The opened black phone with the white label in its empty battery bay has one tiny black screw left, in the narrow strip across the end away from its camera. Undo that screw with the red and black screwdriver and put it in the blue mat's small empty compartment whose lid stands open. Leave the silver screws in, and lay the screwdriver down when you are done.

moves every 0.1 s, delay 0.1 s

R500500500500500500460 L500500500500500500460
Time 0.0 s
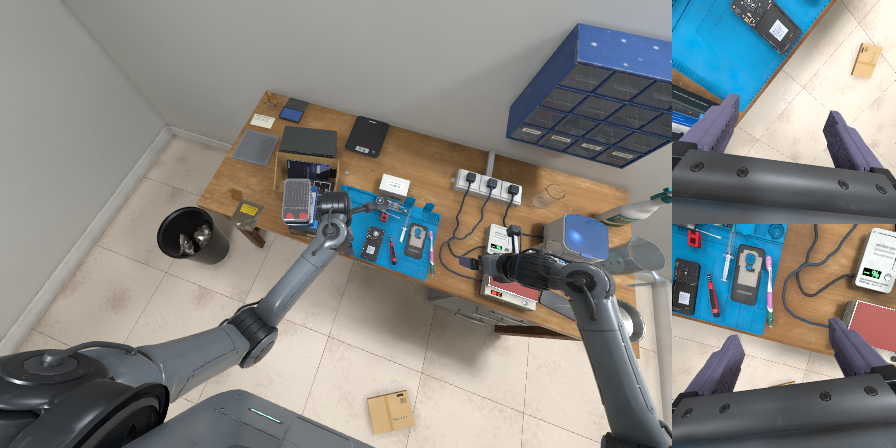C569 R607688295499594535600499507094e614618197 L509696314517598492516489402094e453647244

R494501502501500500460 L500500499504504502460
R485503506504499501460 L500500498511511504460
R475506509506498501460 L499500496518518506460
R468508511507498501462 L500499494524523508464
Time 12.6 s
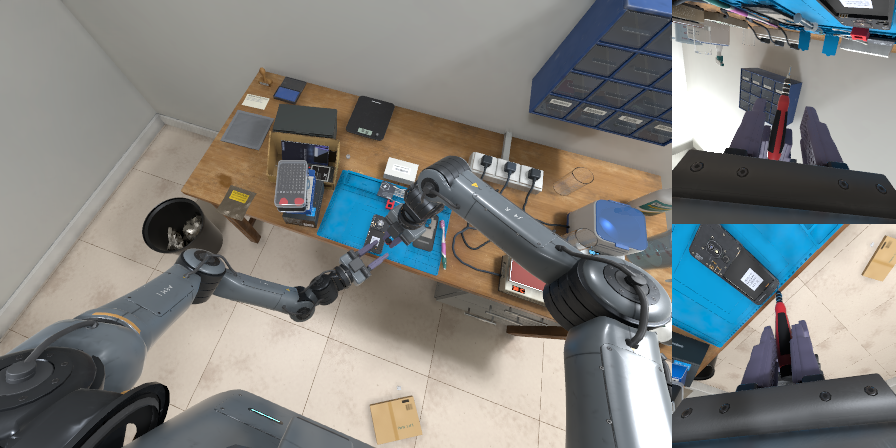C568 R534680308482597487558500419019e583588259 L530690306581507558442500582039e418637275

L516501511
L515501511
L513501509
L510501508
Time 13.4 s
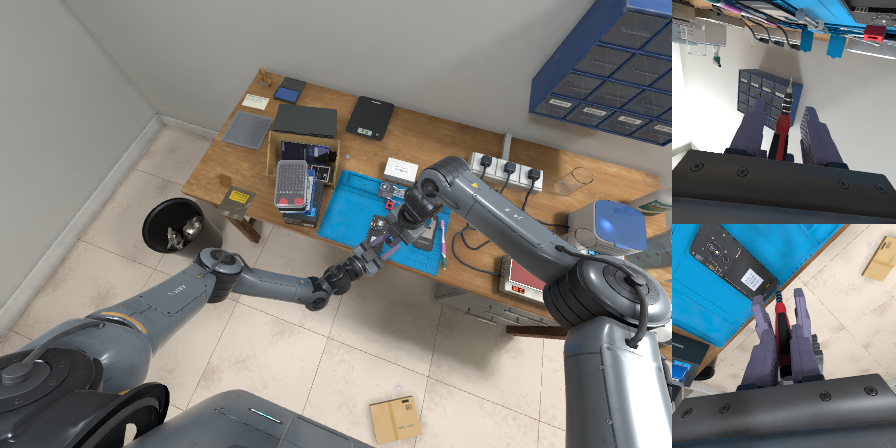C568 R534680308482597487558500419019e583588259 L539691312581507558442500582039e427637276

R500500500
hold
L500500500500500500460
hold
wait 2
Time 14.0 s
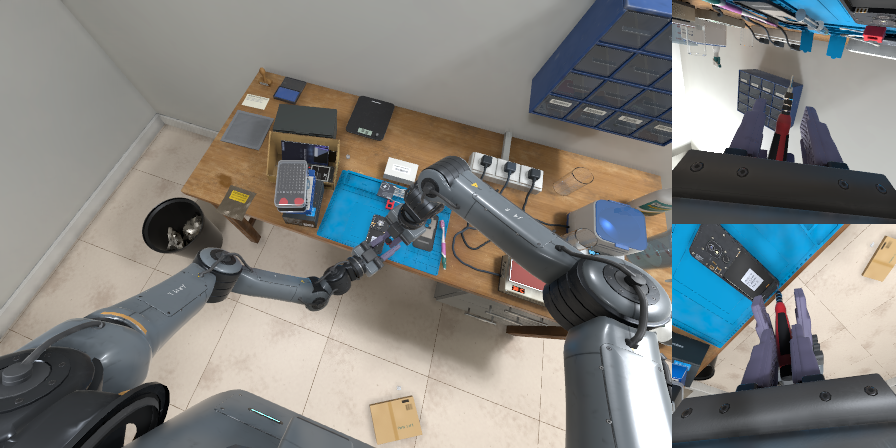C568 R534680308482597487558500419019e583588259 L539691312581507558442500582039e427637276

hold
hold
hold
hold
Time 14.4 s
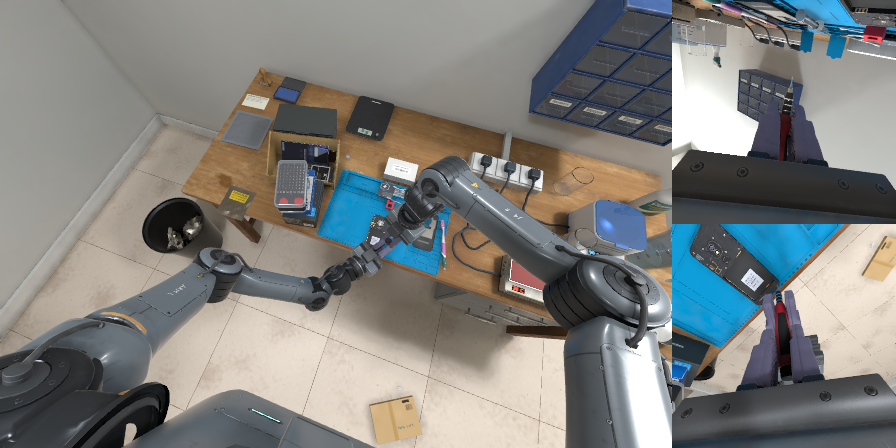C568 R534680308482598487558500419019e583588259 L539691312581507558442500582014e427637276

hold
hold
R500500500500501500517
hold
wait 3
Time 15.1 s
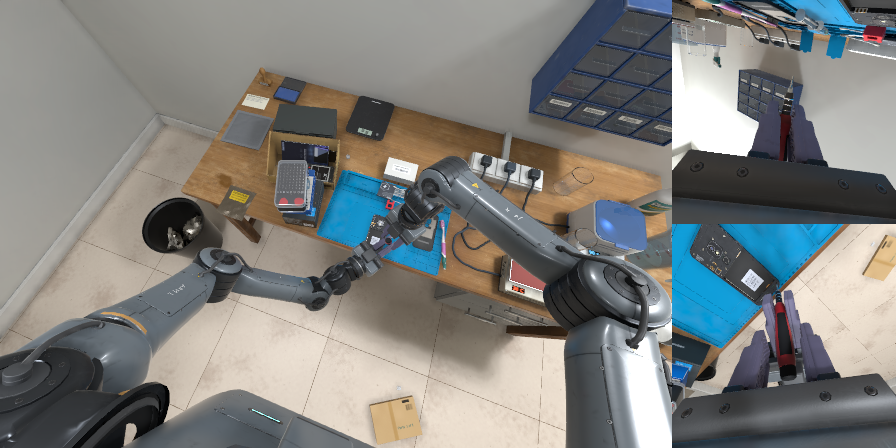C568 R534680308482598487558500418036e583588259 L539691312581507558442500582014e427637276

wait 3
R500501500502499497500
R500502500504499494500e500493502
R500503501507500491500e499489504
R501503501508501489500
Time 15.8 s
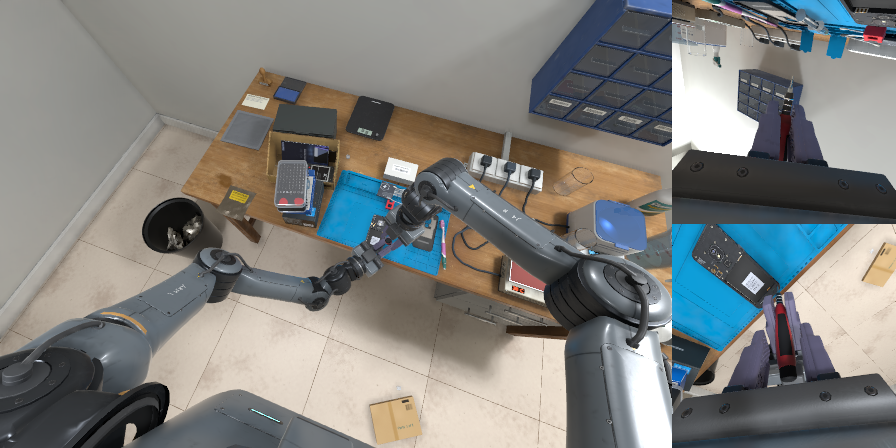C568 R534681308486599490558500419036e583587260 L539691312581507558442500582014e427637276

R501503500509500488500
R500503500509500487500
R500503501509500487500
R500503501508500488500e486494509
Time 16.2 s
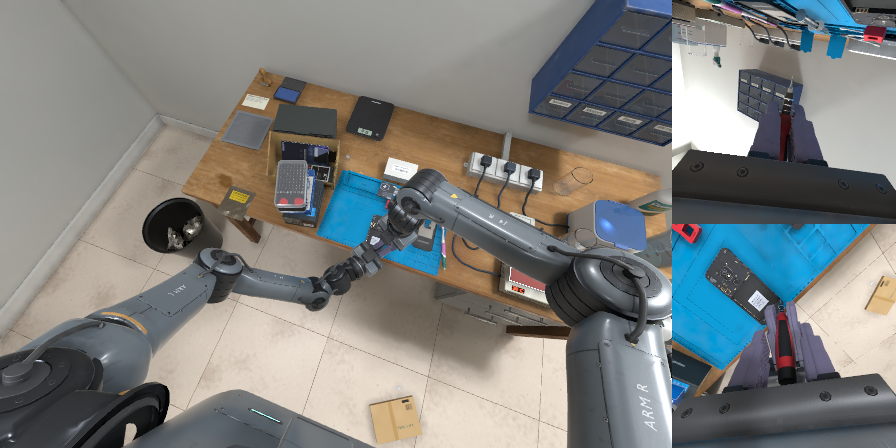C568 R534682308504600503558500418036e581585261 L539691312581507558442500582014e427637275

R500503500507500490500e484489511
R500502500506500491500
R500501500505500493500e489495506
R500500500504500495500
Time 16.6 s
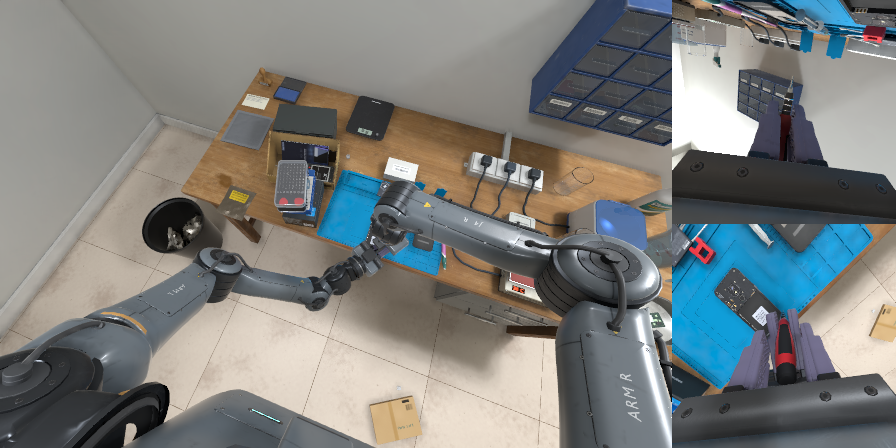C568 R534683309520597514558500418036e575582265 L539691312581507558442500582014e427637276

R501500500502500497500
hold
hold
hold
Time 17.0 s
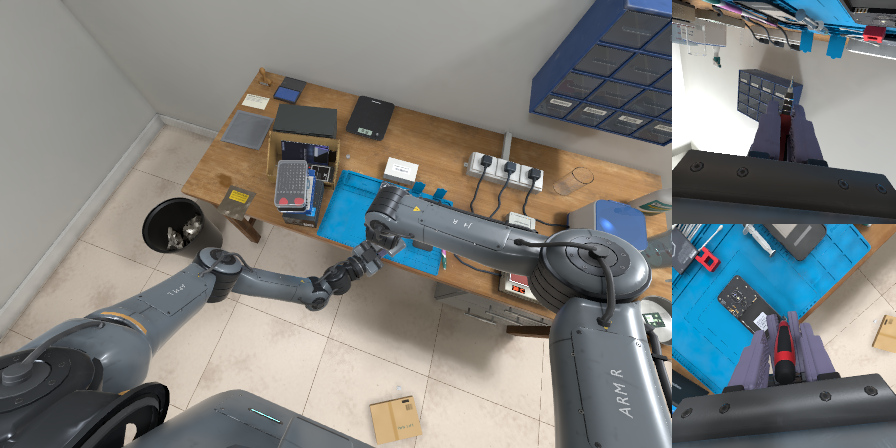C568 R534683309525595518558500418036e573581266 L539691312581507558442500582014e427637276

R499500500500500500464
hold
hold
hold
hold
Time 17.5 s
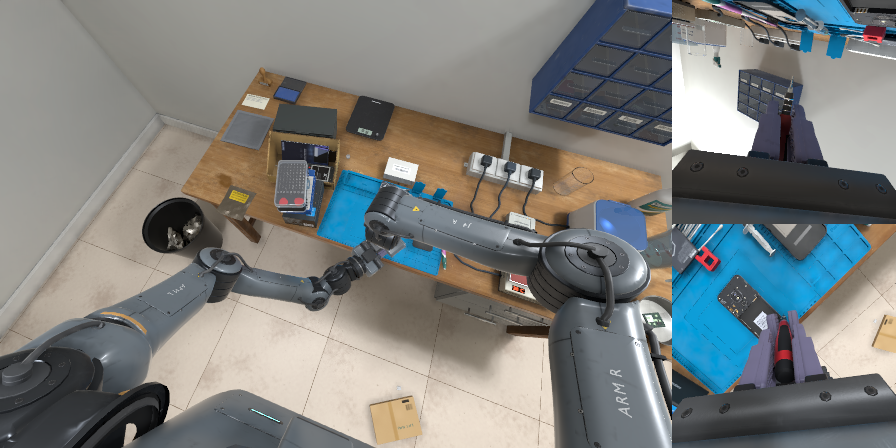C568 R534683309525595518558500418019e573581266 L539691312581507558442500582014e427637276

hold
hold
hold
L500500500500500500530
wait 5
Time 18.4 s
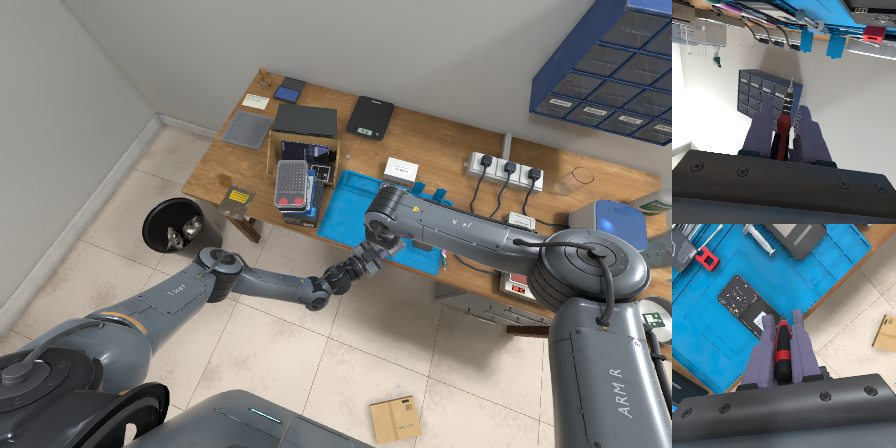C568 R534683309525595518558500418019e573581266 L539691312581507558442500582032e427637276

hold
hold
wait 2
L493499495501501500500
L486499489502501501500
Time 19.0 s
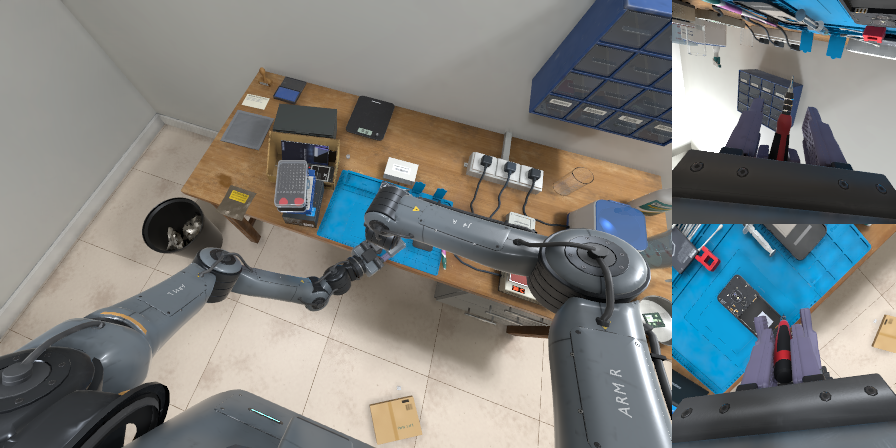C568 R534683309525595518558500418019e573581266 L539690312581507558442500582044e427637276

L480500485503502502500
R500500500 L480499483504503502500
L486501485510507504500
L495504486516511508468
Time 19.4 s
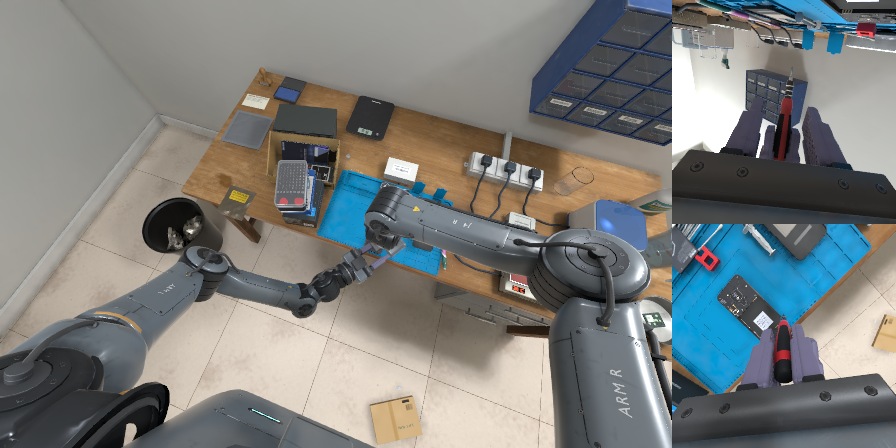C568 R534683309525595518558500418019e573581266 L531690305584506554446493584044e420636276

L502505488519513510500
L506507489520515510500e507490515
R500502500499502502500e500498500 L507509490520516510500e510489516
R499505501497504505500 L507509490521515511500e510488515
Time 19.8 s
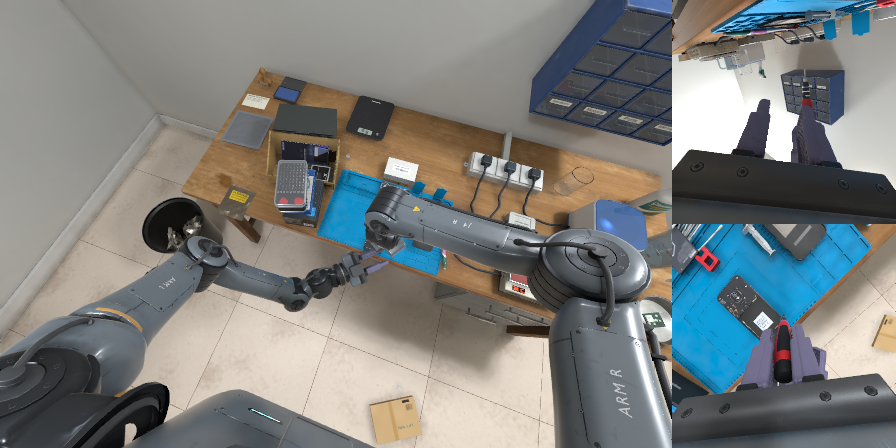C568 R534683309525595518558500418019e573581266 L532693300593506537468461586024e420633281

R499507502496506507500 L507509489521515511500e505490512
R499508501496508508500 L507509489520515511500e503491511
R499509501496508508500 L505510491520515511500e502491511
R499509502496508509500 L506511492521515511500e503491510
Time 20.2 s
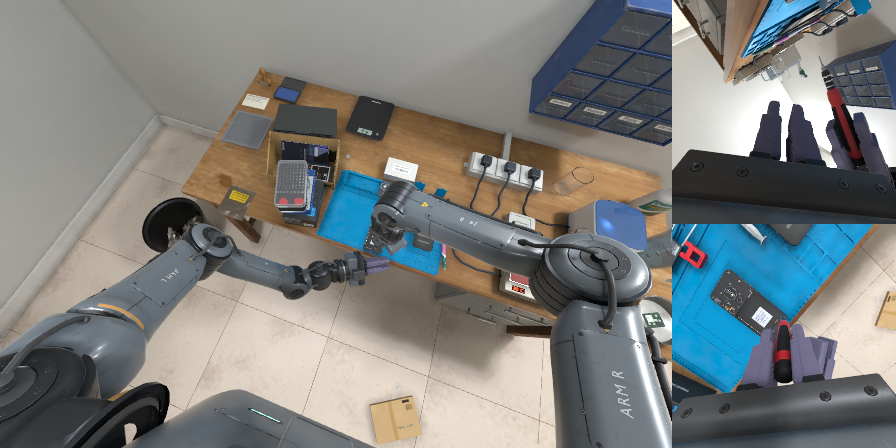C568 R533687309516598510549501413019e574583265 L535697295597513518495432573012e422629286

R499509501495508509500 L506514494521515511500e505492509
R499508501496508508500 L507516495520515511500e509491509
R499508501497508507500 L506517497520515511500e510491509
R499508501497508506500 L506517498521515511500e513491509
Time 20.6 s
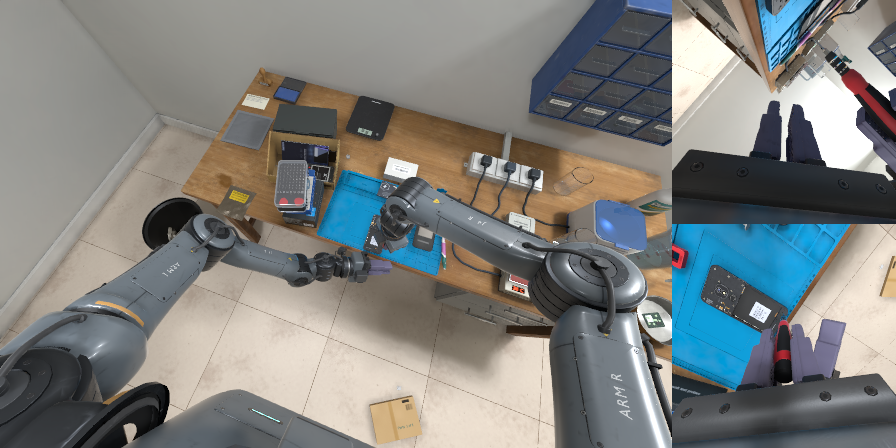C568 R533691310504600502538501407019e576587263 L538704293597526502522414546012e425625290

R500509501498509503500 L506517498521515511500e514491508
R500509501500509501500 L506518500521515511500e514492507
R500508501500507500500 L505519499520515511500e515493505
R500507500500506500500 L506519500519514510500e517495503
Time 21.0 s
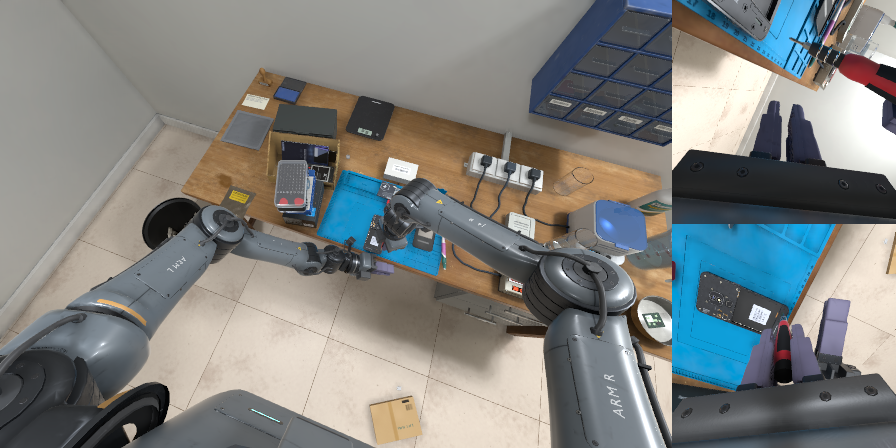C568 R533695310500600500525500403019e576590262 L540712292590543491543410509012e431622293

R500505500500505500500 L506519501515511508500e517500498
R501504500500504500500 L506520501510508506500
R500502500 L506518500508506505500
L506516501507504504500
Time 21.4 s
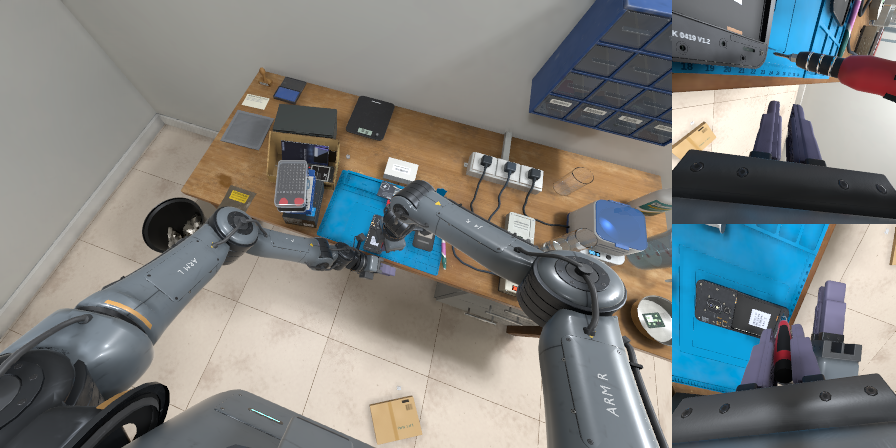C568 R533697310500600500518500402019e575592262 L543720292583555487552417483012e438621293

L505512501505503503500
L503509501504503502500
L501505501
hold
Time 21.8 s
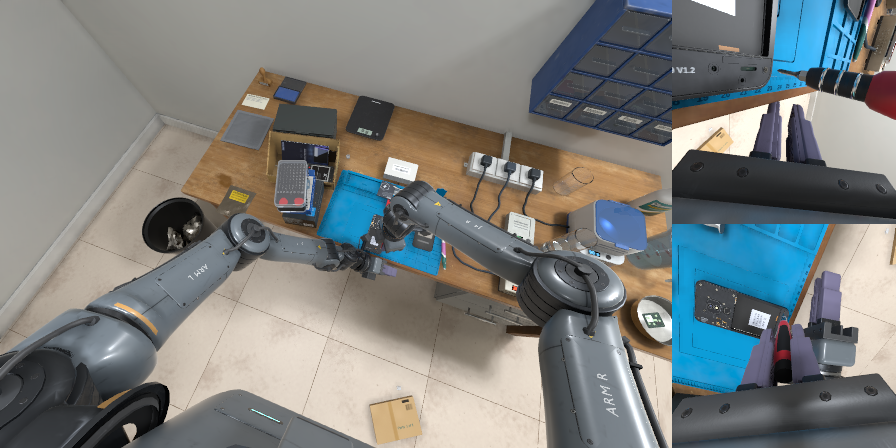C568 R533697310500600500518500402019e575592262 L545725293580559488555420474012e444623290

hold
hold
R500500500500521500500
R500501500500542500500
R500502499500549500500
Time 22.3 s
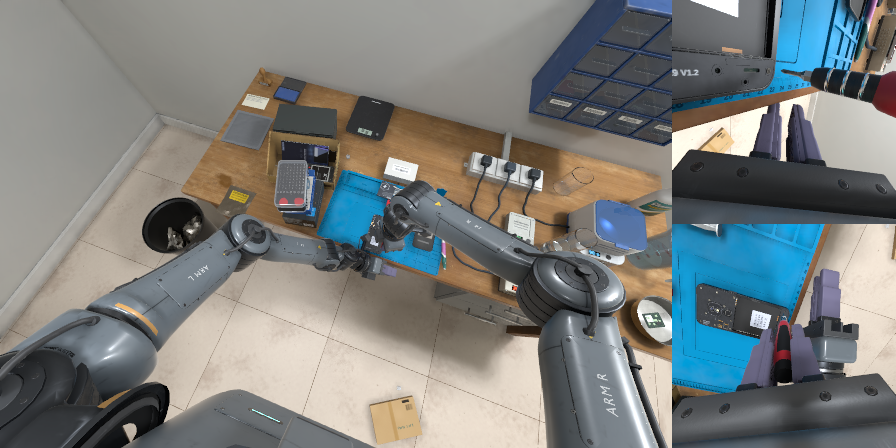C568 R533697310500600500505500400019e576593261 L545725293580559488555420474012e445623289

R500501500500549500500
R500500500500548500500
R500500500500548500500e499510496
R500501500500549500500
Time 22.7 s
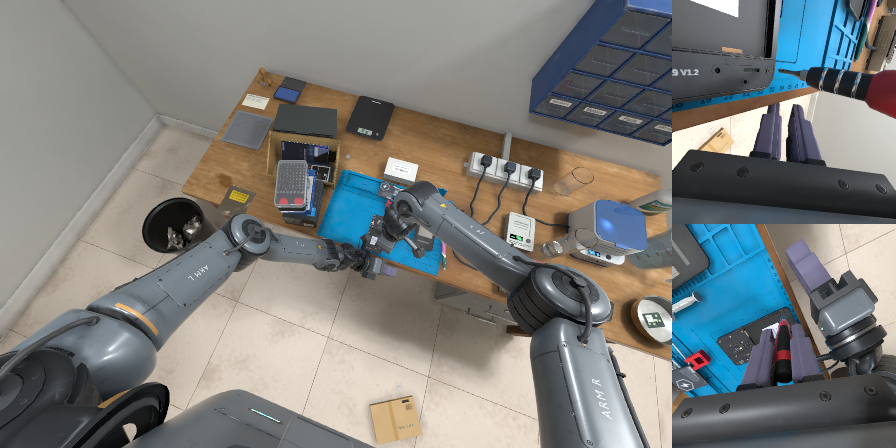C568 R533697310500600500436500423019e576600258 L545725293580559488555420474012e445623289

R500501500500549500500
R500501499499549500500
R500501500500549500500
R500501501500549500500
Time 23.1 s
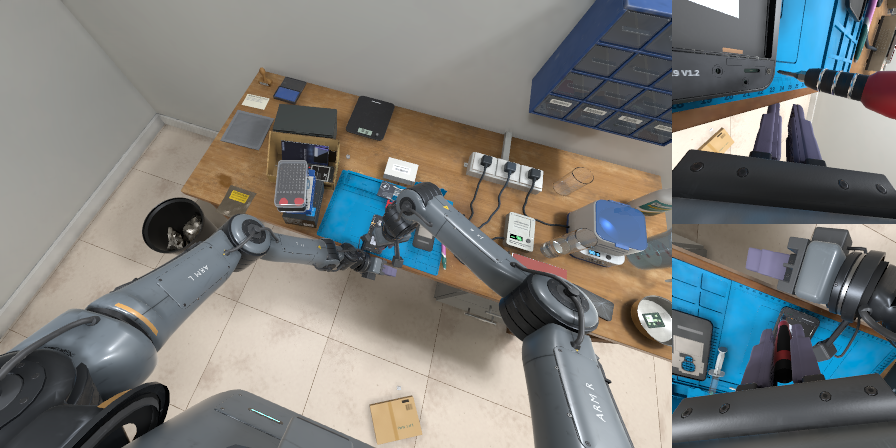C568 R533698310500600500401500487019e575605256 L545725293580559488555420474012e445623289

R500501500500546500500e498507496
R500500499500528500500
hold
R500500500500501500500
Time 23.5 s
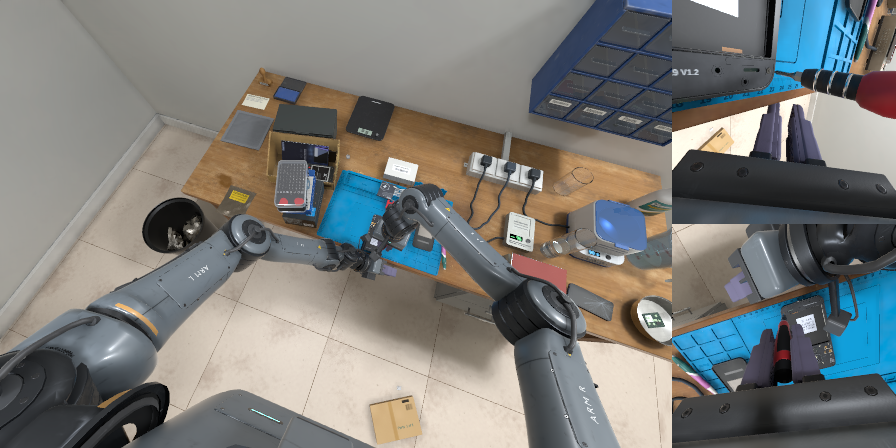C568 R533698310500600500412500547019e575608254 L545726293580559488555420474012e445623289

hold
hold
R499501500
R499502501
hold
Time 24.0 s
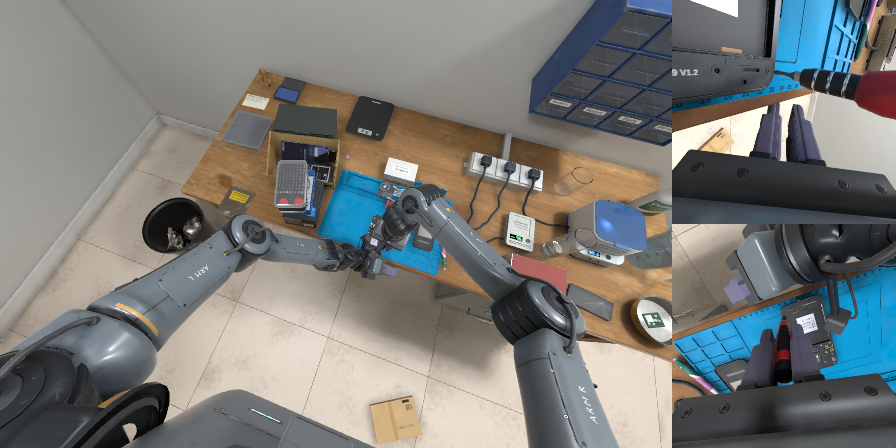C568 R533698310500600500412500548019e574609254 L545726293580559488555420474012e445623289

hold
hold
R500500499
R500501499
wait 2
